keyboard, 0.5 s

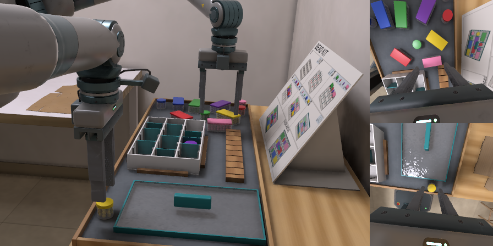R -133 370 646, 0 100 0, -10 0 -99, 45. L 109 363 1085, -1 100 0, 100 0 -7, 84. Camera 1228, 1 35 94, 100 -4 0

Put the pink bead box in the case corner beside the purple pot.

L> d2 f5 w5 q1
